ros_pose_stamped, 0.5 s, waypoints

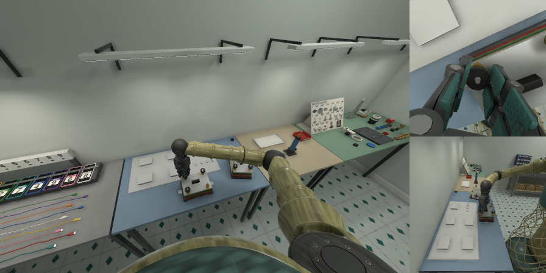R 653 -69 111, 0 0 -100, -68 -74 0, 27. Base. Camera 131 -28 829, 73 -25 -64, -32 -95 0
pose: {position: {x: 0.6531, y: -0.0690, z: 0.1110}, orientation: {x: 0.932, y: -0.363, z: 0.000, w: 0.001}}
gripper: {position: 0.0271}
base: {forward: 0.0000, left: 0.0000, turn_left: 0.000}

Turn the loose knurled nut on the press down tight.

pose: {position: {x: 0.6533, y: -0.0692, z: 0.1116}, orientation: {x: 0.749, y: -0.662, z: 0.000, w: -0.002}}
gripper: {position: 0.0177}
